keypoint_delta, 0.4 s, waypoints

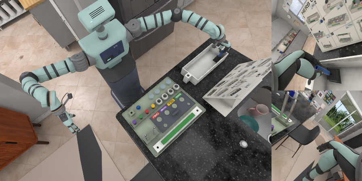R -435 715 151, 0 100 0, 44 0 -90, 81, tips 13 -10 103, 18 89 104, 3 90 105. L 534 876 688, 3 100 1, -98 3 19, 6, tips 13 -29 104, 20 -48 105, 5 -47 105. Base. Camera 1904, -12 90 42, 99 13 0

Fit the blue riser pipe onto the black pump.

R500500500498500499501500500 L500500500503501497492501499t501490497i499506497m500503498 B501500500
